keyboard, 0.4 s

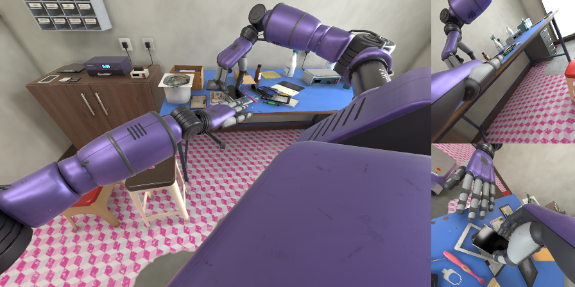R 93 376 889, 3 99 13, -89 8 -45, 59, tips 24 37 218, 42 120 219, 11 124 220, -18 75 98, -39 74 89. L 73 508 618, 24 91 32, -49 40 -77, 51, tips 97 -182 130, 46 -250 171, 8 -268 179, -31 -254 171, -70 -215 149. Camera 1120, 1 68 74, 100 -1 0

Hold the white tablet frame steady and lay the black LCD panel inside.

R> d18 f1 s10 q8 x15 L> f1 w1
